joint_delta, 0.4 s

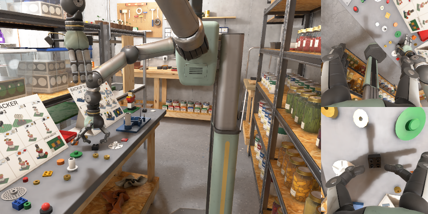R joints 82 -18 -116 52 -67 7 154, 520 130 31, 1 -1 -100, 99 16 1, 42, tips 0 -30 129, 23 102 130, 0 29 130, -23 102 129. L joints 155 52 -143 108 -84 34 -107, 464 388 397, 0 -1 -100, 54 -84 0, 126, tips 0 76 145, 23 -74 147, 0 -74 147, -23 -74 147. Torso joints 814. Base. Camera 111 1192 502, 8 -96 -25, -100 -9 1

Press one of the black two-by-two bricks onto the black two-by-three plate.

R475496506471503486476483t500506500i500500500m500489500r500500500 L501499500499499501499500 T499 B500500500
